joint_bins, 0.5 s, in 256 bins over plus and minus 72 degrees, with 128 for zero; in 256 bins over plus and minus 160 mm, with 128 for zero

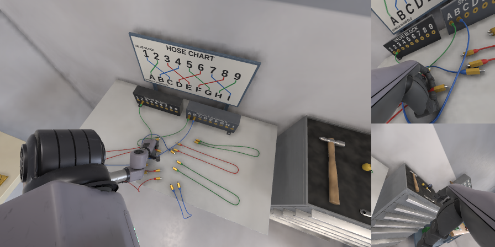R joints -25 15 140 0 -50 0, 406 -311 295, 48 -16 -86, 87 20 44, 96, tips 15 -12 123, 26 105 124, 5 106 125, -16 106 122, -40 102 103. L joints -44 11 97 -39 -40 99, 175 400 -3, 11 -6 -99, -49 -87 0, 0, tips 15 -34 107, 22 -55 108, 5 -44 72, -11 -40 64, -27 -38 58. Torso joints 601. Base. Head 62 62. Camera 190 57 896, 22 41 -88, 88 -47 0

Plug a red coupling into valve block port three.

128 128 128 128 128 128 255 128 128 128 128 128 128 128 128 128 128 128 128 128 128 128 127 128 131 129 126 127 0 128 130 130 129 126 130 128 128 124 128 128 125 128 128 125 128 128 128 128 128 128
